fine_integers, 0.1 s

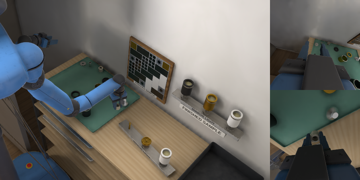R 560 -278 78, 0 0 -100, 94 -35 0, 30. L 500 239 317, 88 10 -47, 10 -99 -1, 42. Base. Camera -368 -1126 1573, 54 42 -73, 68 -73 8
55991,-27843,7754,25808,17887,1,3018,49962,23880,31746,-26369,-1286,-15864,4163,0,0,0

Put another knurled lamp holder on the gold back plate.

55256,-32510,9924,26417,16976,-2,1839,48273,20665,27784,-27692,-1051,-13675,3763,0,0,0
